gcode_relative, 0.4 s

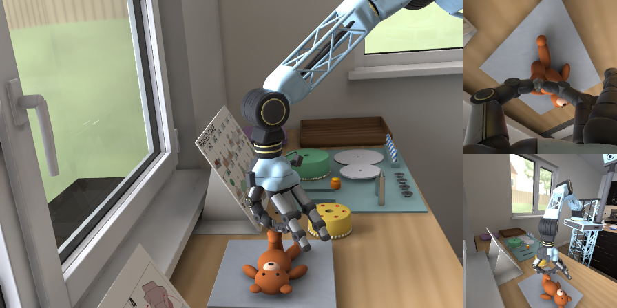R 696 556 885, -3 2 -100, -94 35 3, 14, tips 0 -22 157, 30 120 161, 0 15 159, -30 121 160. Camera 235 1447 1398, 51 -81 -31, -86 -51 -9

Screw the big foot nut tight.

G91 G1 X1.3 Y1.1 Z0.6 A0.3 B0.1 C-40.0 S0.3
M100 (thumb) 0.0 1.8 -0.5
M100 (index) 0.0 -9.7 6.0
M100 (middle) 0.0 -1.2 0.0
M100 (ring) 0.0 -8.4 6.6
